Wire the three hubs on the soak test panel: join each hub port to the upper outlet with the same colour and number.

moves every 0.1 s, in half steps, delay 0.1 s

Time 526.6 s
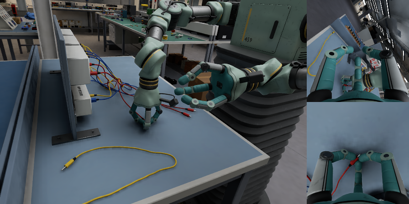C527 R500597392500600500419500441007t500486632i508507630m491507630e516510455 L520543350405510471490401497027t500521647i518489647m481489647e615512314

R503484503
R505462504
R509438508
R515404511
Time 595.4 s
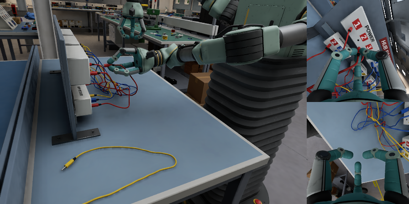C527 R479539480500600500411500545026t500479632i518511633m482511633e520469537 L467551412409511461490401496005t500513646i509496646m493495646e563522383

R502498505500496500500 L477506488t500487493i489511491m512508492
Lt500489495i491509494m509506495
hold
Lt500490495i488506493m511507493
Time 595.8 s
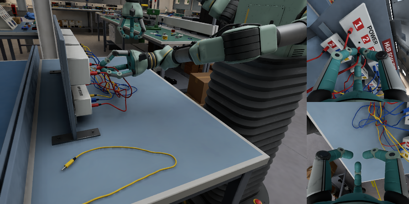C527 R479539481500600500410500543026t500479632i518511633m482511633e520469538 L462553410409511461490401496005t500513646i509496646m492495646e562521385

hold
hold
hold
hold
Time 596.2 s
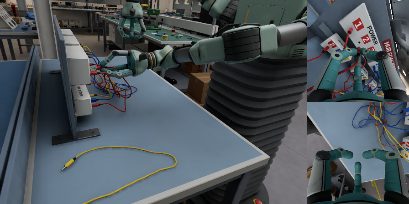C527 R479539481500600500410500543026t500479632i518511633m482511633e520469538 L462553410408511461490401496005t500513646i508495646m492495646e562521385

L503496497
R503496497
hold
hold
hold
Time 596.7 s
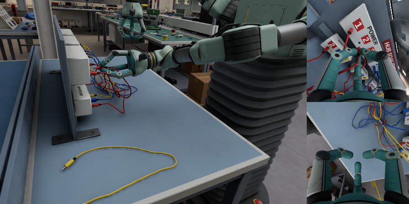C527 R479539481500600500410500543026t500479632i518511633m482511633e520469537 L462553410409511461490401496005t500513646i508495646m492495646e562521385

L496496494
L488496488499500502500
L482496486
L480496485
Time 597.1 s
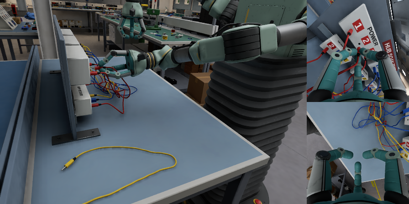C527 R479539481500600500410500543026t500479632i518511633m482511633e520469537 L461553408408511461490401496005t500513646i508495646m492495646e562521385

L483496488
L485496489
L490496493499498502500
L492498494498498504500
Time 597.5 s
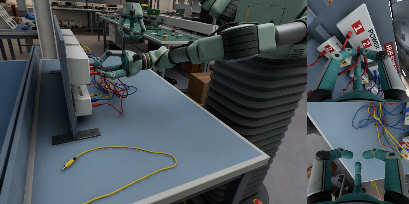C527 R479539481500600500410500543026t500479632i518511633m482511633e520469537 L457553407408510461491401496005t500513646i508494646m492495646e561521386

L496498494498496506500t500489495i488508493m513508492
L496500494t500488494i487509491m515509490
L497498492498496504500t500487493i485510490m516509489
L499498493499498502500t500486493m517510489
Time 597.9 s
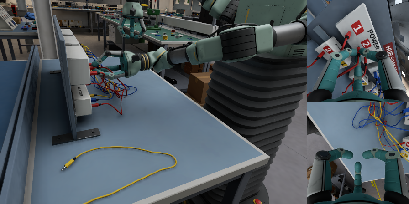C527 R479539481500600500410500543026t500479632i518511633m482511633e520469537 L456553407409508459493400497004t500513646i507495645m492496646e561522389

L499498493i484510490
hold
hold
L495496491
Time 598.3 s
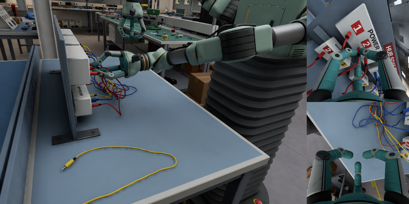C527 R479539481500600500410500543026t500479632i518511633m482511633e520469537 L456553407409507459494400497004t500513646i507495645m492496646e561522389

L490496487
L485496485
L482496481
L482496481
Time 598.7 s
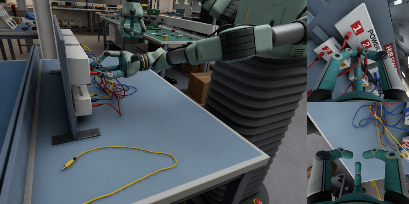C527 R479539481500600500410500543026t500479632i518511633m482511633e520469537 L455553406409507459494400497004t500513646i507495645m492496646e560522390

L481496479
hold
hold
hold
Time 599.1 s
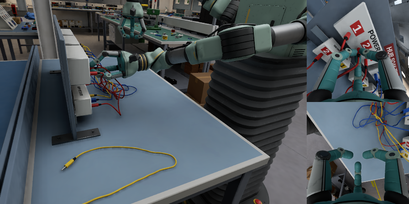C527 R479539481500600500410500543026t500479632i518511633m482511633e520469537 L454553406409507459493400497004t500512646i507494645m492496646e560522391

L497496488
L501498492e499494502
L506498496
L510498498
hold
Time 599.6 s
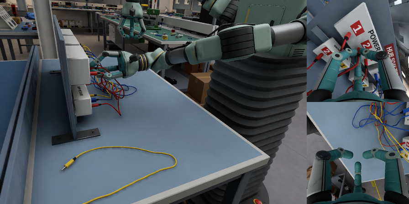C527 R479539481500600500410500543026t500479632i518511633m482511633e520469537 L455553406409507459494400497004t500513646i507494645m492496646e560522390

hold
L507496499
hold
hold
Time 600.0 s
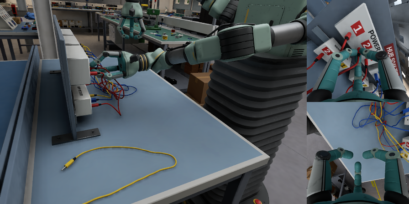C527 R479539481500600500410500543026t500479632i518511633m482511633e520469537 L455553406409507459494400497004t500513647i507495646m492496646e560522390

hold
Lt500491495i491507493m511506493
Lt500500498i502500498m499499498
Lt500507500i510496501m491494500
Lt500508500i511495501m490494500
Lt500507501i512495502m491494501
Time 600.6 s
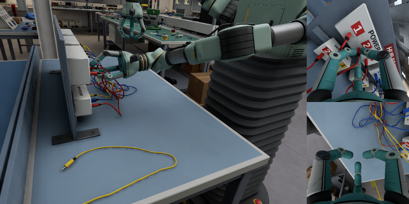C527 R479539481500600500410500543026t500479632i518511633m482511633e520469537 L455553406409507459494400497014t500517646i511493645m487493645e560521390

Lt500503500i509496501m496497501
Li507497501m499499501
Lt500499500
L506498501
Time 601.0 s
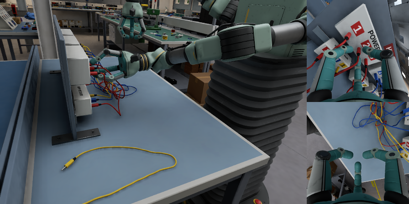C527 R479539481500600500410500543026t500479632i518511633m482511633e520469537 L455553406409507459494400497028t500522646i520489647m482489647e560522390

L512498503
L520498504i501499500
L527496507i500499500
L547488518
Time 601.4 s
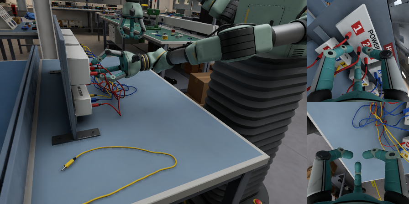C527 R479539481500600500410500543026t500479632i518511633m482511633e520469537 L457553407409507459494400497028t500521647i521489646m482489647e561522389

L565474526i499499501
L581446530500502500500
L587420525500504500500i498501500e516470448
L596420495500506500500
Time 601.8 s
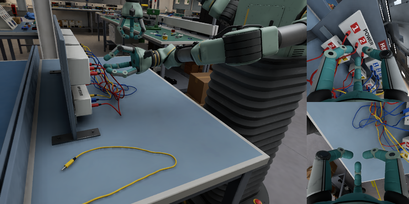C527 R479539481500600500410500543026t500479632i518511633m482511633e520469537 L468548411409508459493400497027t500521647i520488647m482489647e563522383

L602442459500506500500
L605474423501506498500
L602492405501506498500e574490384
L601502397e581486389
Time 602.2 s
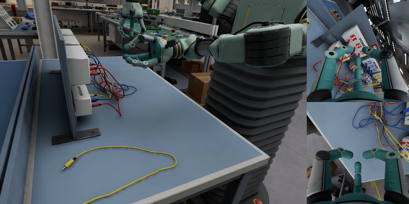C527 R479539481500600500410500543026t500479632i518511633m482511633e520469537 L485539404407509463492400497026t500521647i519489647m482489647e570518368

L600506399500504500500
L599506401500506500500
L599506401500506500500
L598506399501506498500e618474407
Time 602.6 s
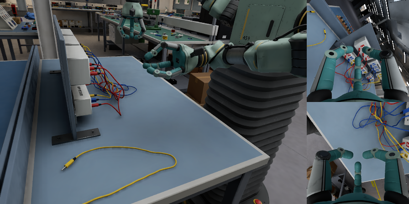C527 R479539481500600500410500543026t500479632i518511633m482511633e520469538 L502541387406509466491400497026t500521647i519489647m482489647e585516349

L598506399501504498500e623472418
L591504404501504498500e622466428
L584506416500504500500e617472441
L564504436500504500500e593482462
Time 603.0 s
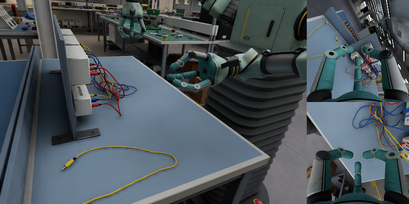C527 R479539480500600500410500543026t500479632i518511633m482511633e520469538 L519542369405510469490401497026t500521647i519489647m482489647e607512333

L544502458
L521500481
hold
L502496501
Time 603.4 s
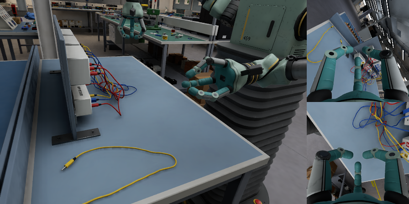C527 R479539480500600500410500543026t500479632i518511633m482511633e520469537 L526543362405510471490401497026t500521647i519489647m482489647e621509328

hold
L502496501
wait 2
L501498503
hold
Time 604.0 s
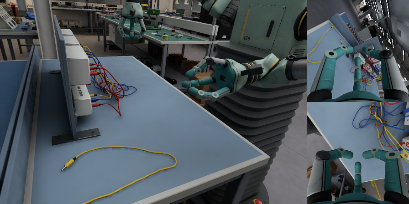C527 R479539480500600500410500543026t500479632i518511633m482511633e520469537 L526543362405510471490401497026t500521647i519489647m482489647e621509328

hold
hold
B500501500
B501507500
B502518500
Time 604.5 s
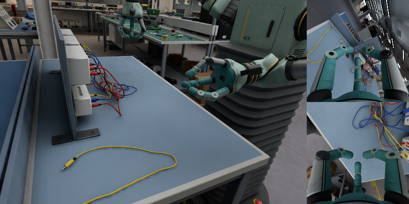C527 R479539480500600500410500543026t500479632i518511633m482511633e520469537 L526543362405510471490401497026t500521647i519489647m482489647e621509328

B503531500
L505500489 B504543500
B505553500
B506560500
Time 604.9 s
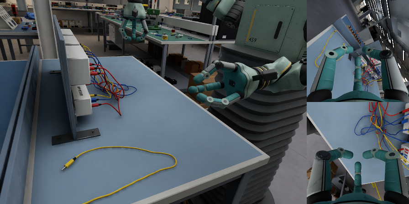C527 R483539468500600500410500543026t500479632i518511633m482511633e524469527 L530543350405510470490401497026t500521647i519489647m482489647e625509318

B506564500
B506565500
B506563500
R502498505 B506557500
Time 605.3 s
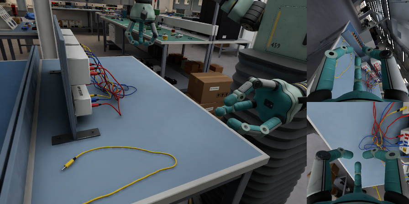C527 R492539443500600500410500543026t500479632i518511633m482511633e532469503 L539543325405510471490401497026t500521647i519489647m482489647e633509294

B505549500
B504538500
B502526500
B501513500
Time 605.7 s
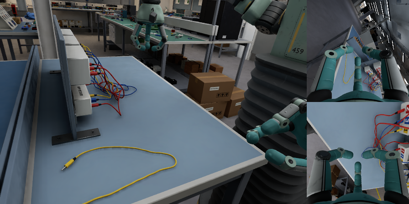C527 R499539425500600501410500543026t500479632i518511633m482511633e539469484 L545543306405510471490401497026t500521647i519489647m482489647e639509275

hold
hold
hold
hold
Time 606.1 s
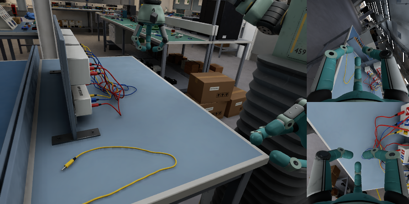C527 R499539425500600500410500543026t500479632i518511633m482511633e540469482 L545543307405510471490401497026t500521647i519489647m482489647e640509272

hold
hold
hold
hold
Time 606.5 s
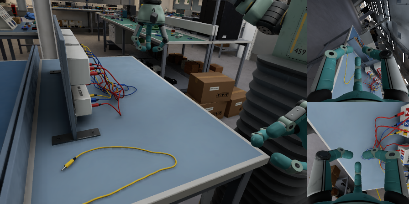C527 R499539424500600500410500543026t500479632i518511633m482511633e540469481 L546543305405510471490401497026t500521647i519489647m482489647e640509272

hold
R508502486500502500500
R517508466500506500500
R530518430500510500500
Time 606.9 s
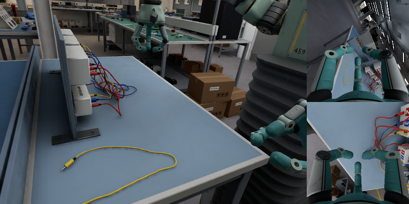C527 R499539423500600500410500543026t500479632i518511633m482511633e540469481 L545543306405510471490401497026t500521647i519489647m482489647e640509271

R539526404500514500500
R548532383500516500500
R550534378500518500500
R553534377500518500500
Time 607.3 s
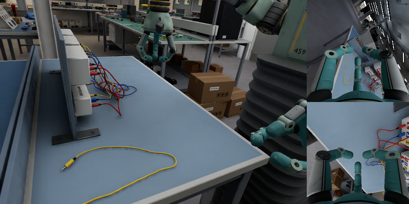C527 R506544406500600500414500551026t500479632i518511633m482511633e537470470 L545543306405510471490401497026t500521647i519489647m482489647e640509272

R552534379498518499500
R553534377497518501500
R550534378497520501500
R550534378499520502500
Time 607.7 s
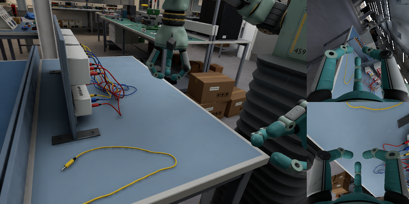C527 R515551384500600500420500560026t500479632i518511633m482511633e535474452 L546543306405510471490401497026t500521647i519489647m482489647e640509272

R550538380500518500500
R546552387498516499500
R540570402498516499500
R528594434
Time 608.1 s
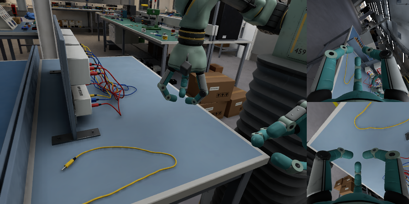C527 R523559363500600501427500569026t500479632i518511633m482511633e537479432 L546543305405510471490401497026t500521647i519489647m482489647e640509272

R518606464
R507604490
R503586499
R500560504
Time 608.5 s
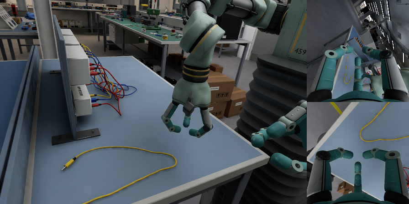C527 R526577356501600500430500571026t500479632i518511633m482511633e538492422 L546543306405510471490401497026t500521647i519489647m482489647e640509272

R503538503
R503518503
hold
R501498503
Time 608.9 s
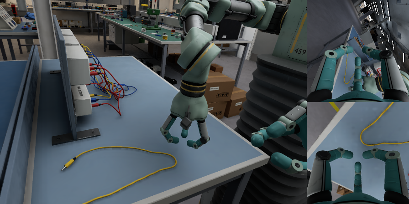C527 R526584356501600500430500571026t500479632i518511633m482511633e537498421 L546543306405510471490401497026t500521647i519489647m482489647e640509272

hold
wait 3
R499496506
hold
hold
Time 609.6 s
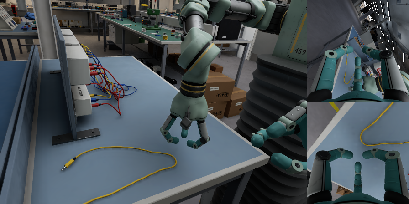C527 R526584356500600500430500571026t500479632i518511633m482511633e537498421 L546543306405510471490401497026t500521647i519489647m482489647e640509272

hold
hold
R499504497i499499499m502499499
R493514491t500503499i495497497m505497497
R486534481t500501500i499499499m502499499
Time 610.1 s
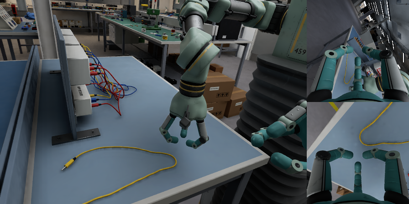C527 R525584356500600500430500571025t500479632i518510632m483510632e537498421 L546543306405510471490401497026t500521647i519489647m482489647e640509272

R481546474499502502500t500503499i495497498m505497498
R483550478t500500501i500500501m500500501
R489540484t500503499i496498499m504498499
R495530496t500500501i502501502m498501502
